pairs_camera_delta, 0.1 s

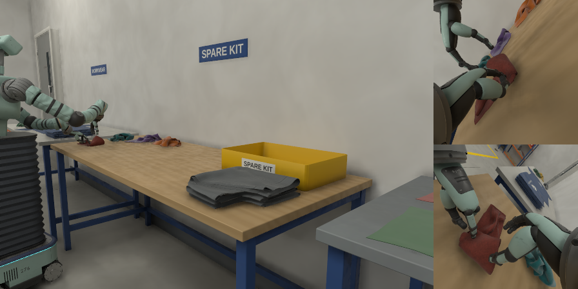R -829 -80 2150, 4 99 12, -69 -6 72, 60, tips 13 3 104, 18 75 105, 3 75 105. L -902 5 2102, 14 95 29, -71 30 -64, 0, tips 28 -65 79, 24 -92 102, 5 -33 53. Base. Camera 349, 0 -99 -16

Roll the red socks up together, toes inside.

R: position x=+6 y=+2 z=-5 rotation rx=+6.0 ry=-0.9 rz=+5.5 grip=+1 thumb thumb_x=+0 thumb_y=+0 thumb_z=+0 index index_x=+0 index_y=+1 index_z=+0 middle middle_x=+0 middle_y=+0 middle_z=+0 | L: position x=+0 y=+1 z=+0 rotation rx=-0.1 ry=+0.0 rz=+0.2 thumb thumb_x=+0 thumb_y=+0 thumb_z=+0 index index_x=+0 index_y=+1 index_z=+0 middle middle_x=+0 middle_y=+0 middle_z=+0 | base forward=+0 left=+0 turn_left=+0.0
